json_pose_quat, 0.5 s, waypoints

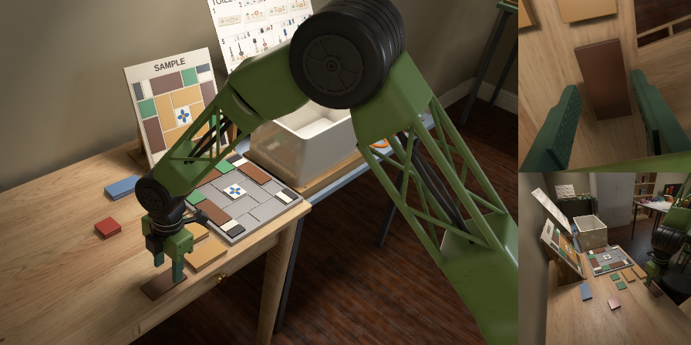R 814 200 33, 0 0 -100, -100 0 0, 50. Base. Camera 242 667 890, 48 -63 -61, -74 -66 10
{"arm": {"position": [0.814, 0.200, 0.033], "rotation": [0.002, 0.707, -0.707, -0.001], "gripper": 0.050}, "base": [0.000, 0.000, 0.000]}

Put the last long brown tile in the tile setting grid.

{"arm": {"position": [0.814, 0.210, 0.025], "rotation": [0.003, 0.678, -0.735, -0.001]}}
